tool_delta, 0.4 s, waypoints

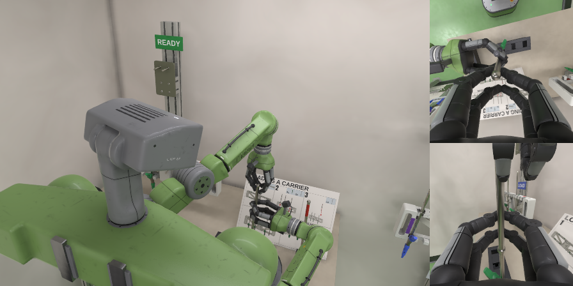R 159 734 897, -80 -2 59, 59 -1 80, 0, tips 18 -5 145, 18 2 144, -18 3 144, -18 -3 144. L 175 648 912, 0 100 -1, -80 1 59, 4, tips 18 3 145, 18 -17 148, -18 -5 146, -18 6 146. Base. Camera 1056, 1 46 89, 100 -2 0

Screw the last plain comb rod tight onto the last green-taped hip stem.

R500499495468500500500t500516492i500477486m500478487r500523486 L499497500499500532496t501496499i501523490m500515492r500486493 B500500500
